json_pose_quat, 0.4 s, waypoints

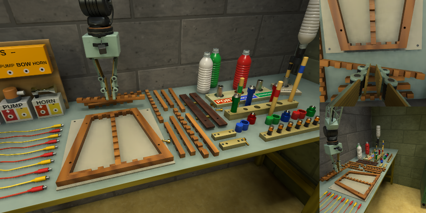R 905 -347 79, 0 0 -100, 18 98 0, 14. Base. Camera 152 -356 429, 84 -23 -50, -27 -96 -2
{"arm": {"position": [0.905, -0.347, 0.079], "rotation": [0.001, 0.091, 0.996, 0.002], "gripper": 0.014}, "base": [0.000, 0.000, 0.000]}

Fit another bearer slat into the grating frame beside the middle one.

{"arm": {"position": [0.827, -0.357, 0.083], "rotation": [-0.013, 0.333, 0.943, 0.011], "gripper": 0.000}}
